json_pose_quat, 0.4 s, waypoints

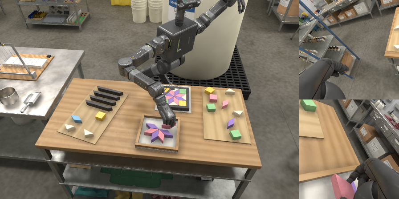R 494 -566 85, 0 1 -100, 99 -11 0, 18, tips 15 24 124, 15 69 125, 7 45 63, -10 43 56, -22 42 51. L 265 288 452, 0 0 -100, -100 0 0, 96, tips 15 12 123, 21 -106 124, 4 -106 125, -13 -107 122, -28 -104 102. Base. Camera 1071 -1228 1100, -54 48 -69, 67 74 -1
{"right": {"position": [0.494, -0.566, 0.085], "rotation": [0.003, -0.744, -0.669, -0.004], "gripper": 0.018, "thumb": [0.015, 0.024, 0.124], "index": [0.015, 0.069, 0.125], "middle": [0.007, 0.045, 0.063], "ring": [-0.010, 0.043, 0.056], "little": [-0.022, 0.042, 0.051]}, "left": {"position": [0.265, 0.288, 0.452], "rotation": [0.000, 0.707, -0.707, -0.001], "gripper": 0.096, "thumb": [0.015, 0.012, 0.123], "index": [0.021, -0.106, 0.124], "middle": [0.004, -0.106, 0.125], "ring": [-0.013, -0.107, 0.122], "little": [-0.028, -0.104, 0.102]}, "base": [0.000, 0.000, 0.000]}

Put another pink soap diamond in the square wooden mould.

{"right": {"position": [0.491, -0.572, 0.068], "gripper": 0.002, "thumb": [0.016, 0.036, 0.122], "index": [0.017, 0.057, 0.123], "middle": [0.007, 0.044, 0.063], "ring": [-0.010, 0.042, 0.056]}, "left": {"position": [0.266, 0.289, 0.451]}, "base": [0.000, 0.000, 0.001]}
